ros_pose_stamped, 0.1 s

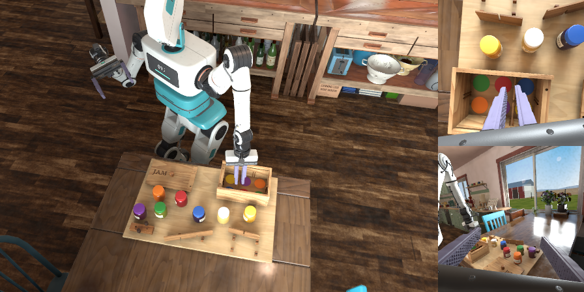R 337 -89 376, 31 95 -7, 92 -31 -25, 128. L 211 528 127, 13 13 -98, 71 -71 0, 18. Base. Camera 849 941 1325, -47 -40 -79, -67 75 2
right_pose: {position: {x: 0.3368, y: -0.0888, z: 0.3761}, orientation: {x: -0.640, y: -0.354, z: -0.497, w: 0.467}}
right_gripper: {position: 0.1280}
left_pose: {position: {x: 0.2108, y: 0.5284, z: 0.1274}, orientation: {x: -0.921, y: -0.380, z: -0.083, w: 0.035}}
left_gripper: {position: 0.0179}
base: {forward: 0.0000, left: 0.0000, turn_left: 0.000}

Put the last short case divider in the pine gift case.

right_pose: {position: {x: 0.3367, y: -0.0889, z: 0.3761}, orientation: {x: -0.640, y: -0.354, z: -0.497, w: 0.467}}
left_pose: {position: {x: 0.2286, y: 0.5465, z: 0.1313}, orientation: {x: -0.886, y: -0.450, z: -0.096, w: 0.049}}
left_gripper: {position: 0.0239}
base: {forward: 0.0001, left: 0.0000, turn_left: 0.000}
